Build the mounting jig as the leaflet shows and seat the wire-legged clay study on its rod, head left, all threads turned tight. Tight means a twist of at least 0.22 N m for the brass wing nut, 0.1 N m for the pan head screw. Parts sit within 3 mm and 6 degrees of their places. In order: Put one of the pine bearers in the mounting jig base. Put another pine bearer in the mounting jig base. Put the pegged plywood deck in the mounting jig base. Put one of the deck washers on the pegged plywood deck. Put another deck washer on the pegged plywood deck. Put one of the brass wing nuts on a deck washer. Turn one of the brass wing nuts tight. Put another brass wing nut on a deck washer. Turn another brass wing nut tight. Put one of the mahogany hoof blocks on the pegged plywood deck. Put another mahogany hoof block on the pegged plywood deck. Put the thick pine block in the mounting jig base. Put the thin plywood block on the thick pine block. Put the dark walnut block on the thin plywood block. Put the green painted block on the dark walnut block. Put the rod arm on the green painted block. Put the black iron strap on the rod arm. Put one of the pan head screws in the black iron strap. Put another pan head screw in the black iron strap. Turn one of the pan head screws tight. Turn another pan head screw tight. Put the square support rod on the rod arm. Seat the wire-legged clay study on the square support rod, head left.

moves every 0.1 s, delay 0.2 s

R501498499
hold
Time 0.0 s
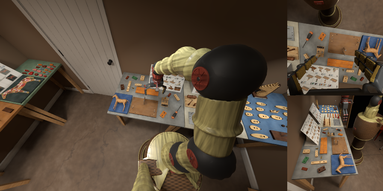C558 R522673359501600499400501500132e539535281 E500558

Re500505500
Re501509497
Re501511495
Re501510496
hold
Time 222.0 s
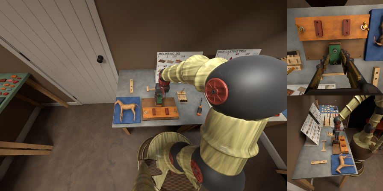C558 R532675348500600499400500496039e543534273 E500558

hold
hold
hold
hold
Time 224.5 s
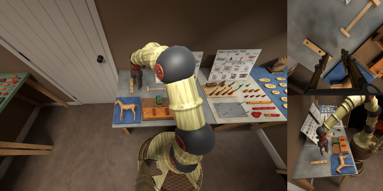C559 R482675385501600499581499442046e519551305 E500558

R474518519501461501500
R482518514501472501500
R490516507501484501500
R497509502501493501500
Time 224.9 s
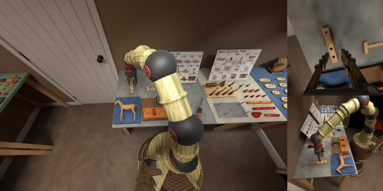C559 R470683394501600499600499500046e512560313 E500558

R500503499501497501500
hold
hold
R501498500
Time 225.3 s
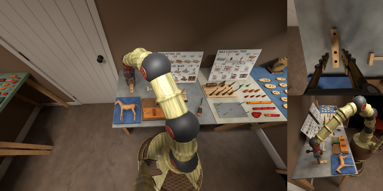C559 R469686395500600500600500507046e511561314 E500558

hold
R501499499
R502503498
R502508498
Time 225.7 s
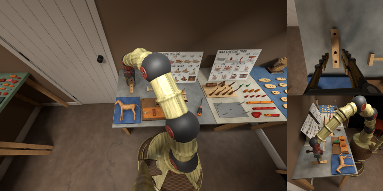C559 R469687395500600500600500507046e511562314 E500558

R502513499
R501515500
R501513500500500500500
R501509499
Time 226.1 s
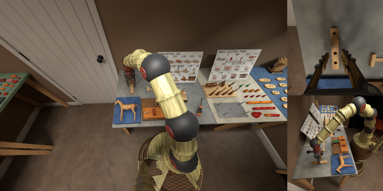C559 R469691395500600500600500507046e510564316 E500558

R501504498
hold
hold
R501498499500500500474
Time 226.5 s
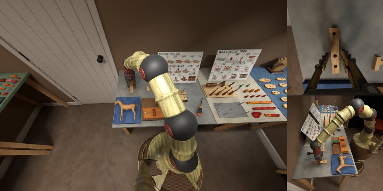C559 R469695395500600500600500507046e510565317 E500558

hold
hold
hold
hold
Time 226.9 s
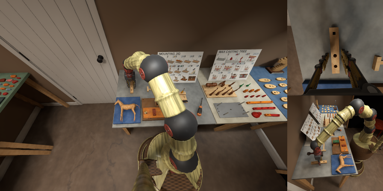C559 R469695395500600500600500507044e510566317 E500558

hold
hold
hold
hold
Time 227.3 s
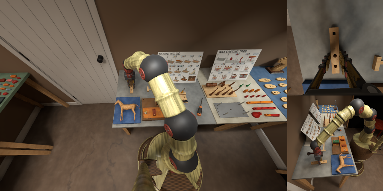C559 R469695395500600500600500507030e510566317 E500558

hold
hold
hold
R501489499500501500500
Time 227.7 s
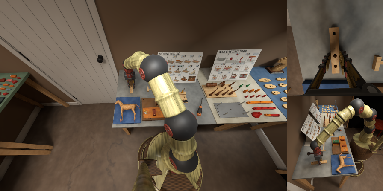C559 R469695395500600500600500507029e510566317 E500558

R503478497500503500500
R509465492500511500500
R517458486500522500500
R525457480500533500500
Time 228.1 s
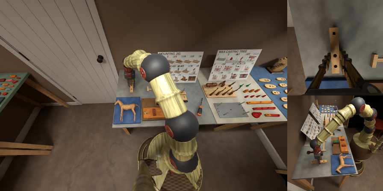C559 R471688393500600500600500500029e512561314 E500558

R530464475499541500500
R532472473499545500500
R532477473499546500500
R533482473499545500500
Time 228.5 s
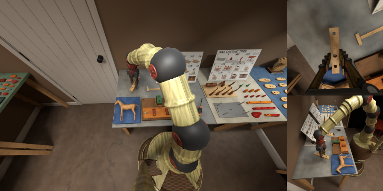C559 R483672383499600501581501441029e520549302 E500558

R533484473499545500500
R533485473499546499500
R533486473499546499500
R533488473499546500500
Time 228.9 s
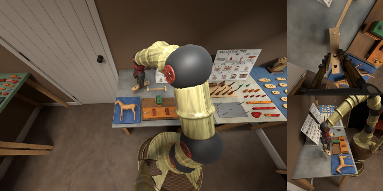C559 R494667374499600501536501407029e528541291 E500558

R533488473499546500500
R533488472499546500500
R533488472499546499500
R533489473499545499500
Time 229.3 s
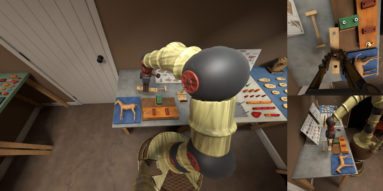C559 R509662362500600501464501407029e536535279 E500558

R533490473498545500500
R533493473498546500500
R532496473499546500500
R531502474499544499500
